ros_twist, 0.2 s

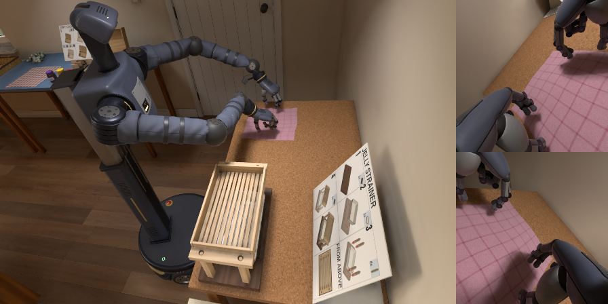R 595 92 46, 1 0 -100, 99 10 1, 48, tips 15 16 124, 24 78 125, 6 78 125, -10 40 67, -22 39 59. L 658 277 47, 1 -1 -100, -73 68 -1, 48, tips 15 -16 124, 24 -78 126, 7 -78 125, -10 -40 66, -22 -39 60. Base. Camera 475 -957 917, -6 73 -68, 98 -7 -16

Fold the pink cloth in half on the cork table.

right_twist: {linear: {x: -0.010, y: 0.003, z: -0.082}, angular: {x: 0.01, y: -0.10, z: -0.04}}
right_gripper: {position: 0.048}
right_thumb: {thumb_x: 0.000, thumb_y: 0.000, thumb_z: 0.000}
right_index: {index_x: 0.000, index_y: 0.000, index_z: 0.000}
right_middle: {middle_x: 0.000, middle_y: 0.000, middle_z: 0.000}
right_ring: {ring_x: 0.000, ring_y: 0.000, ring_z: 0.000}
right_little: {little_x: 0.000, little_y: 0.000, little_z: 0.000}
left_twist: {linear: {x: -0.016, y: 0.005, z: -0.081}, angular: {x: -0.07, y: -0.05, z: 0.00}}
left_gripper: {position: 0.048}
left_thumb: {thumb_x: 0.000, thumb_y: 0.000, thumb_z: 0.000}
left_index: {index_x: 0.000, index_y: 0.000, index_z: 0.000}
left_middle: {middle_x: 0.000, middle_y: 0.000, middle_z: 0.000}
left_ring: {ring_x: 0.000, ring_y: 0.000, ring_z: 0.000}
left_little: {little_x: 0.000, little_y: 0.000, little_z: 0.000}
cmd_vel: {linear: {x: 0.000, y: 0.000}, angular: {z: 0.00}}
